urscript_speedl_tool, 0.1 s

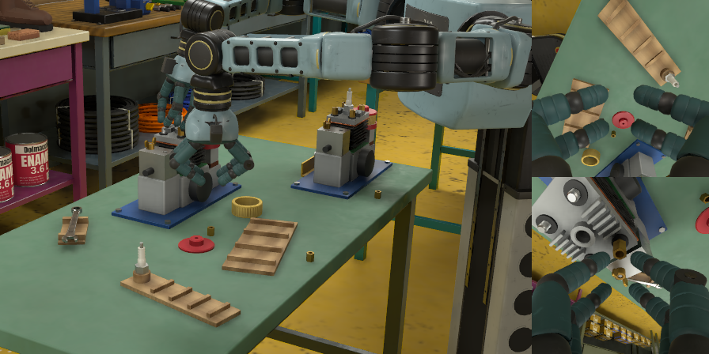R -176 454 1690, -26 96 -12, 44 0 -90, 18, tips 19 -17 131, 19 17 131, -19 17 131, -19 -17 131. L -74 457 1295, 0 100 0, -99 0 -13, 19, tips 19 18 109, 19 -18 109, -19 -18 109, -19 18 109. Base. Camera 648, 1 32 95, 100 -3 0

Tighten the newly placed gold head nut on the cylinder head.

speedl(in_tool([0.003, 0.041, -0.001, -0.67, -0.07, -2.13]), a=5) # right
rq_move(213) # right
set_thumb([0.000, 0.000, 0.000]) # right
set_index([0.000, 0.000, 0.000]) # right
set_middle([0.000, 0.000, 0.000]) # right
set_ring([0.000, 0.000, 0.000]) # right
speedl(in_tool([0.000, 0.000, 0.000, 0.00, 0.00, 0.00]), a=5) # left
rq_move(211) # left
set_thumb([0.000, 0.000, 0.000]) # left
set_index([0.000, 0.000, 0.000]) # left
set_middle([0.000, 0.000, 0.000]) # left
set_ring([0.000, 0.000, 0.000]) # left
set_base([0.000, 0.000, 0.00])
